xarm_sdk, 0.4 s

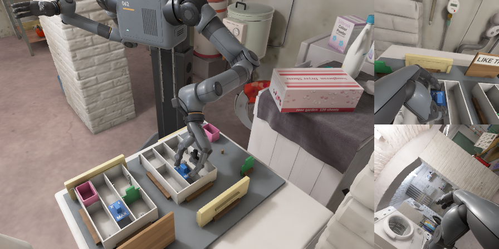R 289 -492 333, 86 50 7, 50 -86 5, 96, tips 17 -13 122, 29 106 124, 6 107 125, -18 107 121. L 579 456 69, 65 -23 -72, -16 -97 16, 23, tips 17 -20 123, 26 -74 125, 6 -44 74, -13 -40 66. Base. Camera 1037 706 646, -69 -37 -62, -47 88 0
right.set_servo_cartesian([289.0, -492.5, 333.2, 31.5, -85.0, 178.8])
right.set_gripper_position(850)
right.move_thumb(16.8, -12.7, 121.9)
right.move_index(29.1, 105.9, 123.5)
right.move_middle(5.6, 107.0, 124.6)
right.move_ring(-18.0, 106.8, 121.1)
left.set_servo_cartesian([578.8, 456.3, 68.7, 167.6, -42.3, -1.0])
left.set_gripper_position(199)
left.move_thumb(16.9, -19.9, 123.4)
left.move_index(26.0, -74.3, 124.9)
left.move_middle(5.6, -43.6, 74.2)
left.move_ring(-13.1, -40.2, 66.1)
base.move(0.0, 0.0, 0.0)

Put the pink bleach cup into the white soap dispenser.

right.set_servo_cartesian([288.9, -492.6, 333.0, 31.5, -85.0, 178.8])
left.set_servo_cartesian([567.4, 455.8, 106.6, 168.0, -42.2, -1.7])
left.set_gripper_position(411)
left.move_thumb(16.9, -1.7, 123.5)
left.move_index(27.1, -90.6, 124.9)
left.move_middle(5.6, -43.6, 74.4)
left.move_ring(-13.2, -40.2, 66.4)
